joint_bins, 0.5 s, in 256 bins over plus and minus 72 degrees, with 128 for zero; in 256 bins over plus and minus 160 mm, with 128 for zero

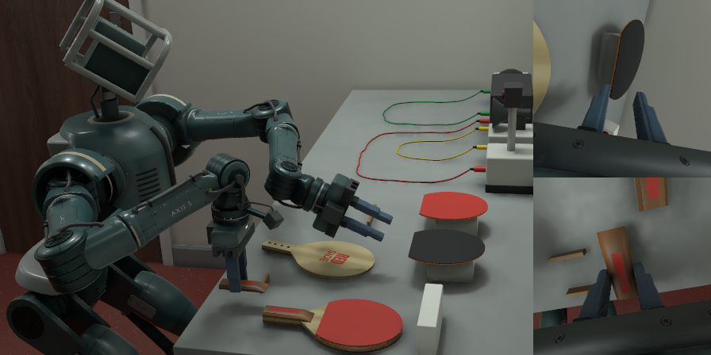R joints 92 64 -75 113 97 -105 47, 404 -292 51, 0 0 -100, 4 -100 0, 30. L joints 99 -9 -100 67 -143 74 -2, 638 -116 93, 91 1 -42, 42 -3 91, 30. Torso joints 174. Base. Camera 871 -1484 723, -30 89 -35, 95 29 -7

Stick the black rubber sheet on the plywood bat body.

128 128 128 128 128 128 128 0 126 127 127 127 126 128 130 70 128 128 128 128
